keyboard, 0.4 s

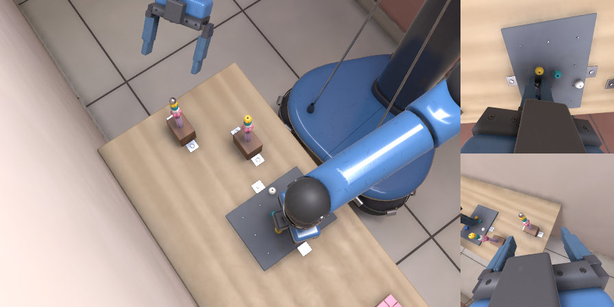R -124 809 461, -28 72 -63, -92 0 40, 94. L 114 980 168, 0 100 0, -29 0 96, 12. Base. Camera 1002, -1 95 31, 100 2 0

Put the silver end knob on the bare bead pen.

L> a1 r22 w2 q1 x12
